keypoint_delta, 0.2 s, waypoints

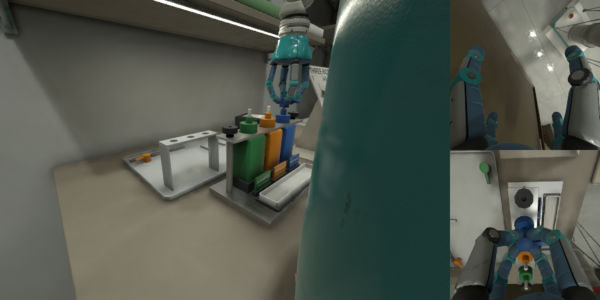R 143 38 444, -1 100 -1, -3 -1 -100, 15, tips 0 -13 121, 13 0 122, 0 15 122, -16 0 122. L -445 -56 -292, 0 100 0, 51 0 86, 126, tips 0 73 123, 73 0 123, 0 -73 123, -73 0 123. Base. Head -60 20. Camera 222, 0 35 94, 100 0 0

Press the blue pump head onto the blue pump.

R500500500499499485500499515t500522485i466500473m500468476r533500475 L500500500 B500500500
